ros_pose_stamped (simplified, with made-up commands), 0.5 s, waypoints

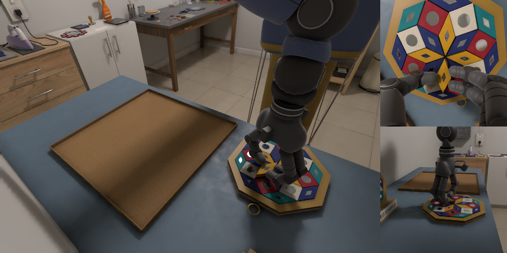R 729 -21 34, 0 -1 -100, 54 84 -1, 20, tips 0 -23 159, 15 19 160, -15 20 160. Camera 1103 -26 461, -67 -38 -64, -46 89 -5
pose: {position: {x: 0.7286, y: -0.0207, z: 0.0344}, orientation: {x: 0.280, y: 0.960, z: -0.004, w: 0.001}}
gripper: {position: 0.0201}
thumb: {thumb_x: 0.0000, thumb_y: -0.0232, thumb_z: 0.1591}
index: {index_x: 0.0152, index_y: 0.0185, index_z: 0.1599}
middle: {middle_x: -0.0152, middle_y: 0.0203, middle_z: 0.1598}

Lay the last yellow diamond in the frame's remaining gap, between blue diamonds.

pose: {position: {x: 0.7288, y: -0.0203, z: 0.0303}, orientation: {x: 0.286, y: 0.958, z: 0.000, w: 0.003}}
gripper: {position: 0.0053}
thumb: {thumb_x: 0.0000, thumb_y: -0.0192, thumb_z: 0.1572}
index: {index_x: 0.0152, index_y: 0.0165, index_z: 0.1590}
middle: {middle_x: -0.0152, middle_y: 0.0172, middle_z: 0.1582}
